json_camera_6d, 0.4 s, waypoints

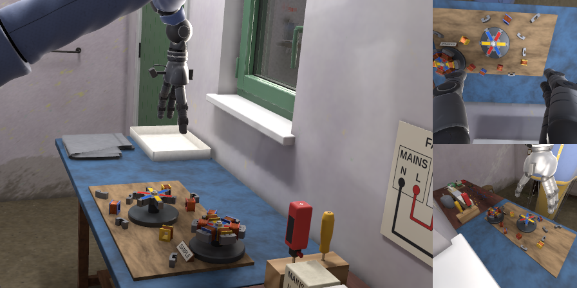R -128 -74 1647, -8 96 27, -36 -28 89, 152, tips 0 -92 177, 15 90 178, -15 90 178. Base. Camera 690, 8 -96 -27
{"arm": {"position": [-0.128, -0.074, 1.647], "rotation": [-0.928, 0.029, -0.371, -0.364, -0.280, 0.889], "gripper": 0.152, "thumb": [0.000, -0.092, 0.177], "index": [0.015, 0.090, 0.178], "middle": [-0.015, 0.090, 0.178]}, "base": [0.000, 0.000, 0.000]}

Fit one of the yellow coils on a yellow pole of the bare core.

{"arm": {"position": [-0.126, -0.074, 1.642], "rotation": [-0.929, 0.030, -0.370, -0.363, -0.285, 0.887], "gripper": 0.152, "thumb": [0.000, -0.092, 0.177], "index": [0.015, 0.090, 0.178], "middle": [-0.015, 0.090, 0.178]}, "base": [-0.001, 0.006, 0.030]}
